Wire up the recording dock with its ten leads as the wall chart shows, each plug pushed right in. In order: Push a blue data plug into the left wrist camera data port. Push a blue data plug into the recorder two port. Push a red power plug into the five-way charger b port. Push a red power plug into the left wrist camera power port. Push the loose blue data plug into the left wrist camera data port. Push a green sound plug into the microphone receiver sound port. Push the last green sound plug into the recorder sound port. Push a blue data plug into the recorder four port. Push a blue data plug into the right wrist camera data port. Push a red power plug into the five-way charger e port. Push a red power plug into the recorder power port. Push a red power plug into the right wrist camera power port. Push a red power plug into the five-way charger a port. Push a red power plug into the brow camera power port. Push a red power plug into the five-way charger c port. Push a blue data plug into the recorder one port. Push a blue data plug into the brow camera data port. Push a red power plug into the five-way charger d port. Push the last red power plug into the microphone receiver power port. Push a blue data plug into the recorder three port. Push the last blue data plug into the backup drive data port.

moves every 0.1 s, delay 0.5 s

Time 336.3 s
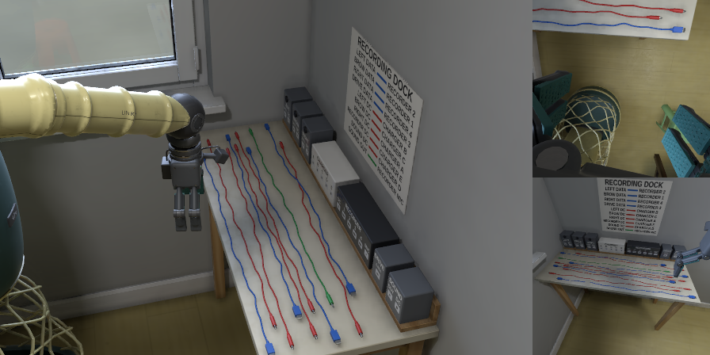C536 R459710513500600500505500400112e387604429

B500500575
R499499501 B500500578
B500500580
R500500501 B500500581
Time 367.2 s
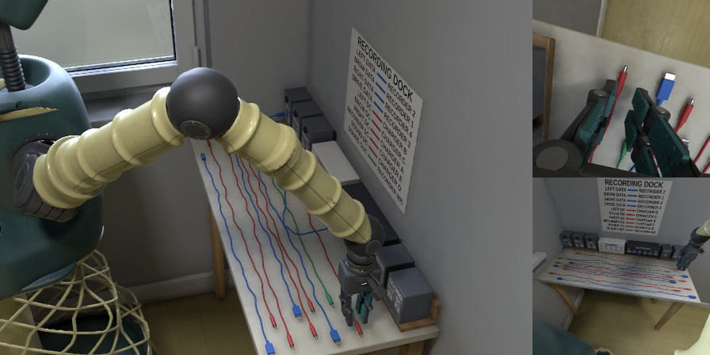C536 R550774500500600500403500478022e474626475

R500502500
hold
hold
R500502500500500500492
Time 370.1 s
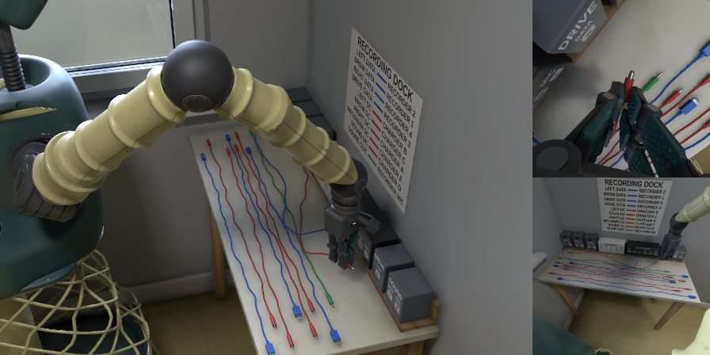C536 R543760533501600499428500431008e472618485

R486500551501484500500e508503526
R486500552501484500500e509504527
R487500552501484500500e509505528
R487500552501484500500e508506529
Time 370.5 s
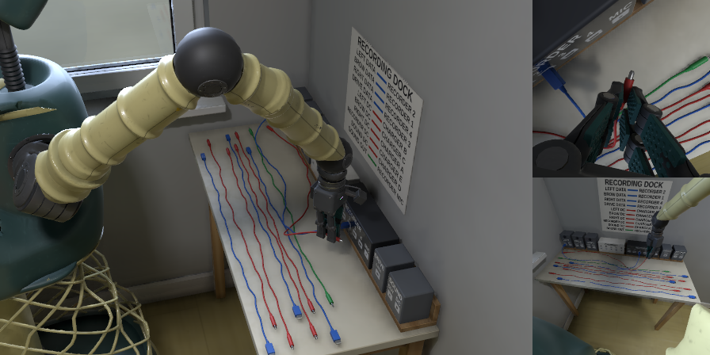C536 R537760556500600499446500416008e476618497

R487500552501484500500e508507530
R487500552500484500500e508508531
R487500552500485500500e508509531
R486500552501485500500
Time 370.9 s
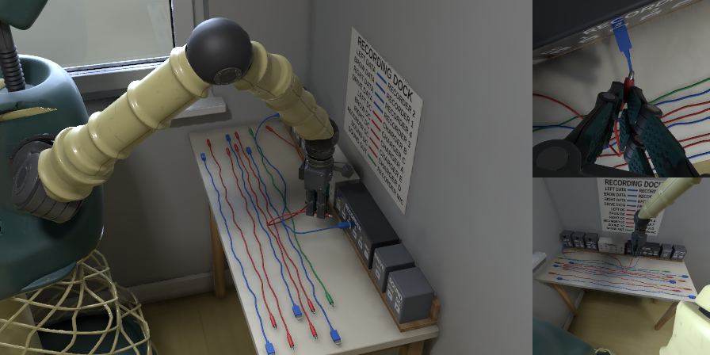C536 R531760578500600499468499405008e480619510

R487500551501484500500
R489504548501485500500e507513530
R492509542501487500500e509517527
R498517531501490500500e510519523
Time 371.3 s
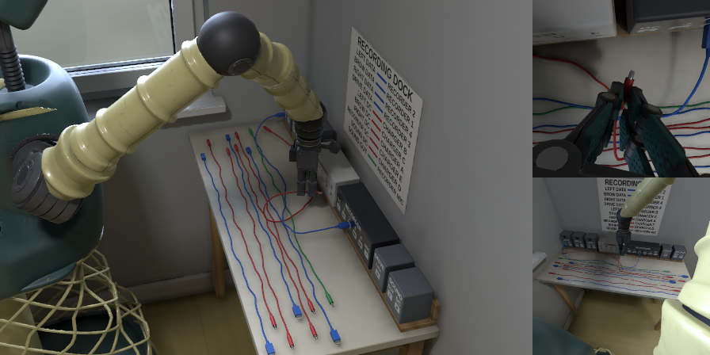C536 R526760601500600499492499400008e483622524

R503522520501493500500
R507519511501496500500
R509511506500498500500
R508504503
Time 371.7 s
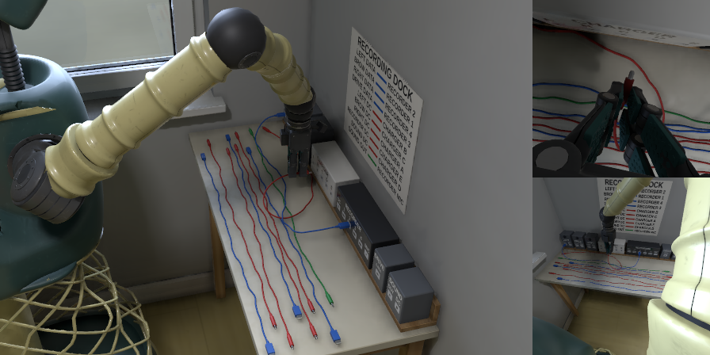C536 R520761622500600499514499401008e486626538

R505501502
R503500501
hold
hold
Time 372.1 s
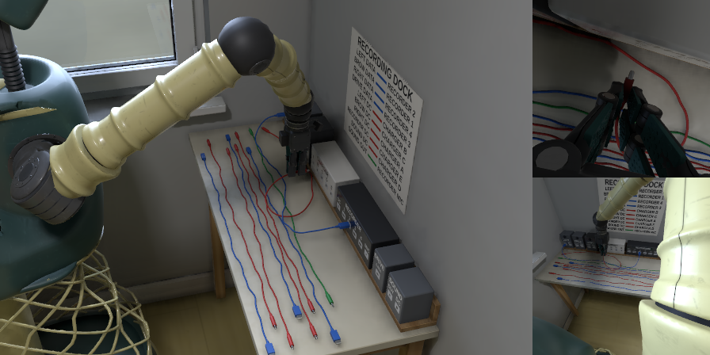C536 R521769632500600500526500403008e490634546

hold
hold
hold
hold
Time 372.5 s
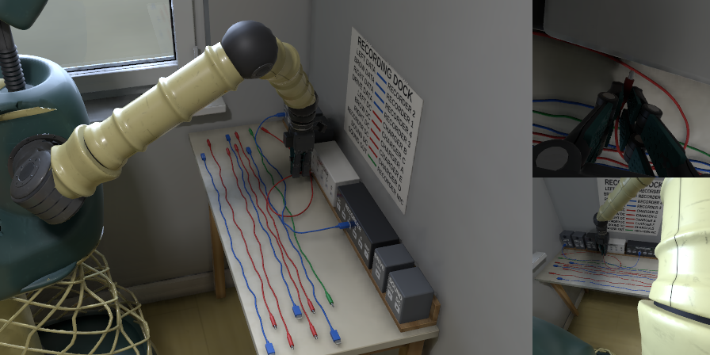C536 R524770634500600499526499404008e491636548

hold
hold
hold
hold
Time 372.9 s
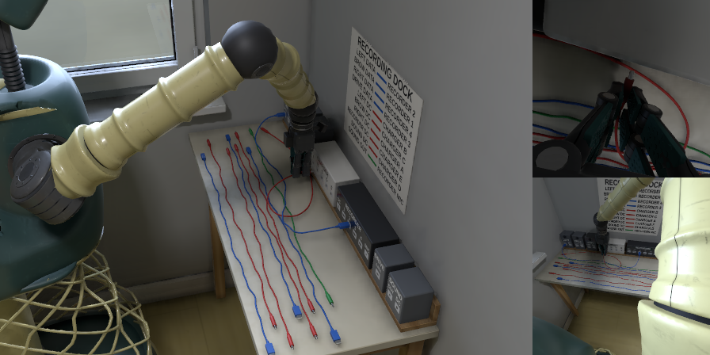C536 R524770633500600499526499404008e491636548

R501499500
R503499500
R504499501
R505499501501499500500
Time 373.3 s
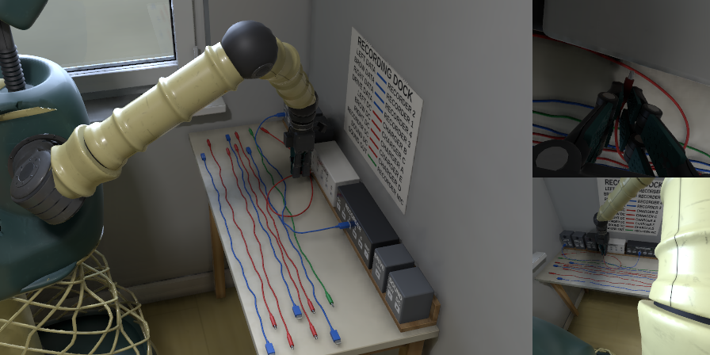C536 R524770633500600499526499404008e491636548

R505499501
R505499501
R505499502
R505499502
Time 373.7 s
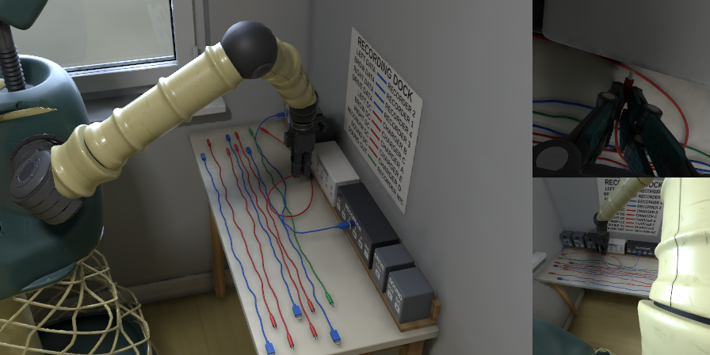C536 R524770633500600499526499404008e491636547

R506500502
R506500502500500499500
R507501502
R508500503e503505499
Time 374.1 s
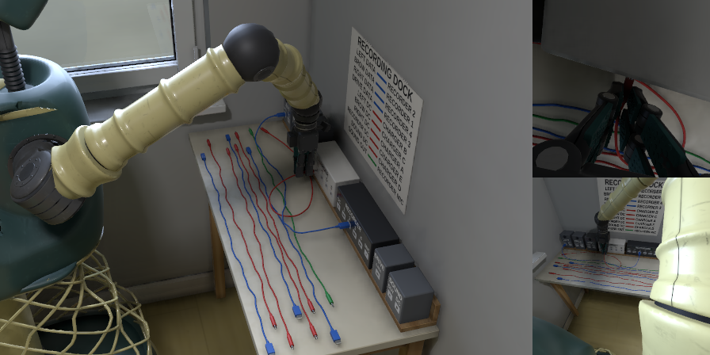C536 R526769634500600500527500404008e492637547

R509500503e504505498
R510501503e502503500
R507501502
hold
